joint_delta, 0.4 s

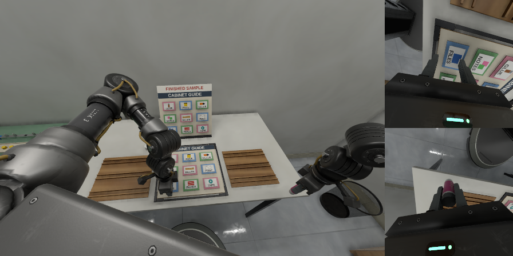R joints 104 50 -121 126 -68 -4 118, 410 -331 104, 0 0 -100, -71 71 1, 25. L joints 87 20 -121 140 -67 -24 135, 294 174 33, -4 -4 -100, 93 36 -5, 49. Torso joints 747. Base. Head 16 47. Camera 127 21 638, 66 19 -73, 28 -96 0

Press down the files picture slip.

R500501500500500500499475 L468523511490528504453501 B500500500
